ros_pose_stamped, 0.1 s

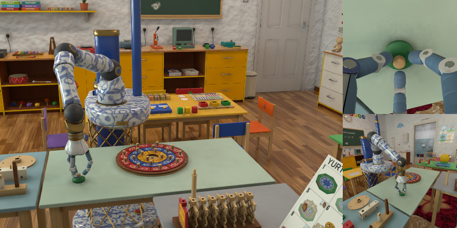R 548 -172 783, -1 0 -100, 80 60 0, 27, tips 0 -20 146, 19 11 146, -19 11 146. Base. Camera 1974 -112 1480, -93 21 -31, 21 98 1
pose: {position: {x: 0.5482, y: -0.1724, z: 0.7827}, orientation: {x: -0.449, y: -0.894, z: 0.000, w: 0.004}}
gripper: {position: 0.0265}
thumb: {thumb_x: 0.0000, thumb_y: -0.0202, thumb_z: 0.1461}
index: {index_x: 0.0192, index_y: 0.0108, index_z: 0.1462}
middle: {middle_x: -0.0186, middle_y: 0.0108, middle_z: 0.1462}
base: {forward: 0.0000, left: 0.0000, turn_left: 0.000}

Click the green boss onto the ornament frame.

pose: {position: {x: 0.5487, y: -0.1725, z: 0.7781}, orientation: {x: -0.448, y: -0.894, z: 0.000, w: 0.003}}
gripper: {position: 0.0197}
thumb: {thumb_x: 0.0000, thumb_y: -0.0162, thumb_z: 0.1461}
index: {index_x: 0.0152, index_y: 0.0088, index_z: 0.1462}
middle: {middle_x: -0.0156, middle_y: 0.0088, middle_z: 0.1462}
base: {forward: 0.0001, left: -0.0001, turn_left: 0.000}
